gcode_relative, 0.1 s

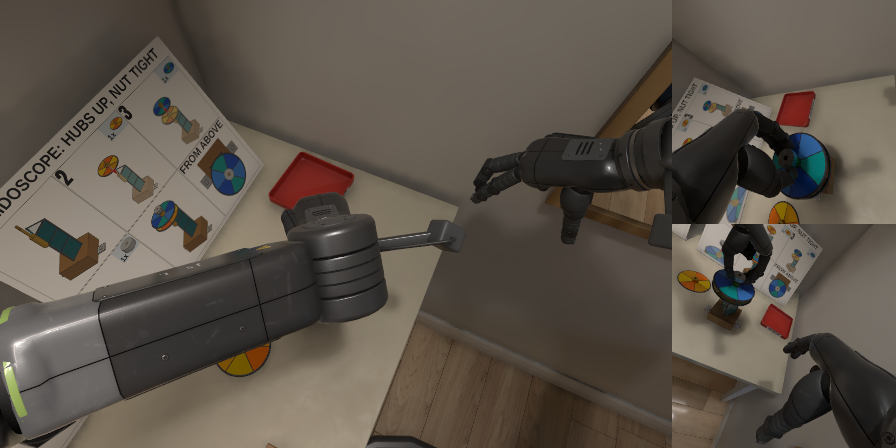R 414 -267 245, 0 0 -100, 83 56 0, 96, tips 15 -12 123, 23 106 124, 6 106 125, -10 41 66, -22 39 60. L 473 -32 205, -1 0 -100, -98 17 0, 18, tips 14 -30 124, 24 -63 125, 7 -63 125, -10 -43 56, -22 -41 51. Base. Camera 256 49 691, 46 -18 -87, -37 -93 -1

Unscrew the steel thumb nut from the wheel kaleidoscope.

T2 G91 G1 X-0.4 Y-0.8 Z0.1 A0.0 B0.1 C11.6 S3.1
